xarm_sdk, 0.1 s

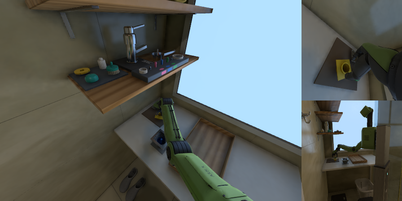R 718 -65 83, 15 -23 -96, 83 56 -1, 35, tips 15 12 125, 15 81 126, 6 43 75, -10 40 66. Base. Camera 136 1 680, 78 1 -63, 1 -100 0
arm.set_servo_cartesian([717.8, -65.0, 83.4, -179.7, 16.2, 124.3])
arm.set_gripper_position(310)
arm.move_thumb(15.1, 12.4, 124.5)
arm.move_index(14.6, 81.3, 125.6)
arm.move_middle(6.5, 43.4, 74.6)
arm.move_ring(-10.2, 40.4, 66.1)
base.move(0.0, 0.0, 0.0)

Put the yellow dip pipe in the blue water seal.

arm.set_servo_cartesian([719.8, -62.9, 75.2, -180.2, 15.7, 123.6])
arm.move_thumb(15.2, 11.8, 124.3)
arm.move_index(14.6, 81.5, 125.6)
arm.move_middle(6.5, 43.5, 74.7)
arm.move_ring(-10.2, 40.4, 66.2)
